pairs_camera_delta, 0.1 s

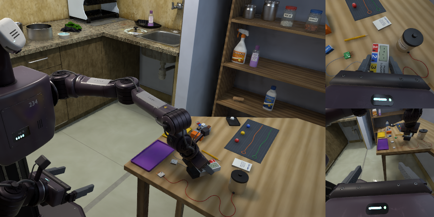R -261 210 800, 45 1 89, 84 34 -42, 110. L 169 224 1037, 54 55 63, 42 47 -78, 51. Camera 754, 6 -87 -50

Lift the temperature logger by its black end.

R: position x=+0 y=+1 z=-1 | L: position x=-12 y=-3 z=+11 rotation rx=+0.2 ry=-2.5 rz=-0.5 grip=-10
